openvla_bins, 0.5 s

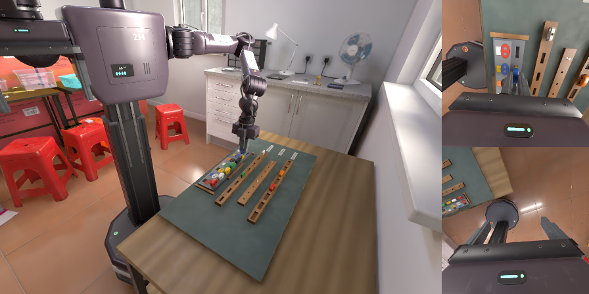R -309 -88 358, -3 86 51, -75 31 -58, 110. L 104 9 906, -3 86 50, 83 30 -47, 11. Base. Camera 536, 3 -86 -50

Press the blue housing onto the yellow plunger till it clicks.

128 128 128 128 128 128 255 127 129 127 128 128 128 0 128 128 128
